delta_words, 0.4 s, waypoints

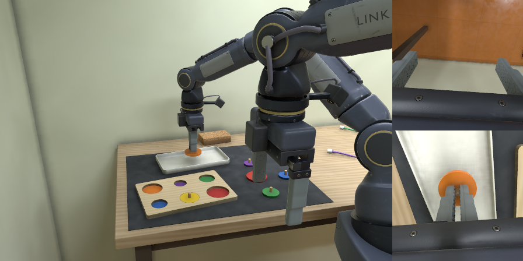R -15 417 970, 0 100 0, 21 0 -98, 7. L 115 261 430, 0 100 0, 21 0 -98, 110. Camera 1273, 0 35 94, 100 1 0

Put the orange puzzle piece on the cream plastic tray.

R down 22 near 1 close 7 L right 0 tipaway 0
